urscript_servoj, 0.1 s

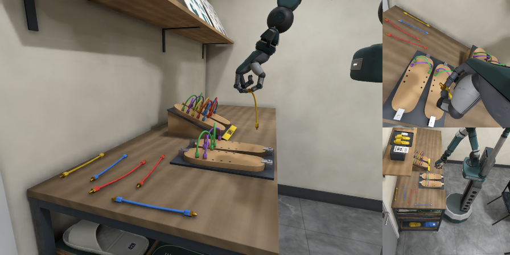R joints -7 19 141 -4 16, 425 69 232, -22 14 -97, 97 -10 -23, 2, tips 18 34 106, 19 57 107, 6 45 63. Torso joints 788. Base. Camera 219 822 307, 48 -84 -25, -87 -50 1
servoj([-0.1235, 0.3320, 2.4655, -0.0781, 0.2740])
rq_move(250)
set_thumb([0.018, 0.034, 0.106])
set_index([0.019, 0.057, 0.107])
set_middle([0.006, 0.045, 0.063])
set_torso([0.788])
set_base([0.000, 0.000, 0.0000])

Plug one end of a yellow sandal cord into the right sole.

servoj([-0.1482, 0.4264, 2.4900, -0.2231, 0.3375])
rq_move(255)
set_thumb([0.018, 0.038, 0.104])
set_index([0.019, 0.053, 0.106])
